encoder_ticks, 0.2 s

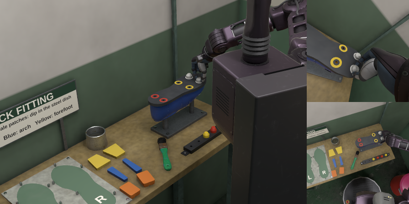R joints 103 37 -118 108 55 -53 77, 541 -86 161, 0 0 -100, 98 18 0, 8, tips 9 24 104, 13 53 105, 5 37 56, -8 34 50, -18 33 46. Torso joints 701. Base. Camera -838 569 959, 82 -28 -50, -35 -93 -5
3218,2471,703,3275,2670,1450,2927,8,9,24,104,13,53,105,5,37,56,-8,34,50,-18,33,46,701,0,0,2048

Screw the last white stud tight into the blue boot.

3219,2442,706,3283,2653,1356,3069,0,16,41,99,15,36,99,5,37,55,-8,34,48,-18,34,44,700,0,0,2048
